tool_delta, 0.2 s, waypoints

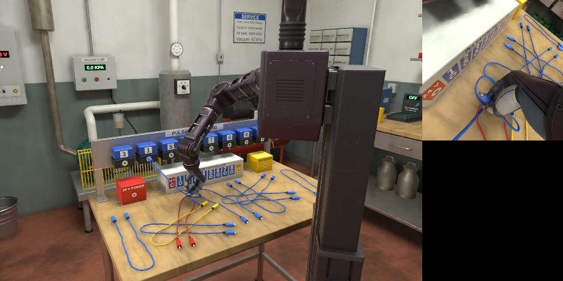R -85 546 1136, -40 92 -5, 80 37 47, 8, tips 14 26 104, 17 48 105, 4 46 105, -10 40 102, -23 42 92. Base. Camera 1414, 0 28 96, 100 0 0

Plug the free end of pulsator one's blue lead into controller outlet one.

R518501503501500493492t500519493i500491496m500495498r500498499l500500500 B500500500
